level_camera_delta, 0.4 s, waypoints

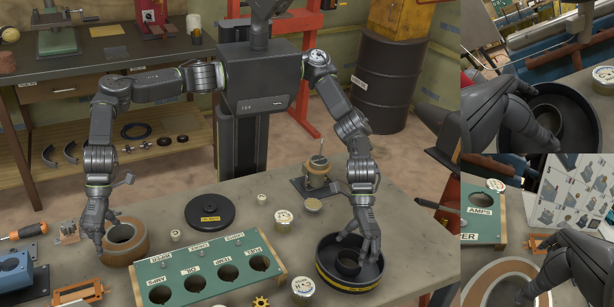R -304 752 702, 18 98 7, -30 13 -94, 54, tips 12 -6 105, 12 84 105, 5 37 62, -8 34 56, -18 33 50. L 307 782 689, -35 92 -18, -45 0 89, 79, tips 13 7 104, 17 -83 106, 3 -86 105, -10 -86 102, -24 -85 87. Base. Camera 850, 0 57 82, 100 0 0

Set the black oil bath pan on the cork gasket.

R500500500500500500499t500500500i500500500m500500500r500500499l501500500 L501534501500500500489t500491500i500504499m500508500r500508500l500503502 B500500500
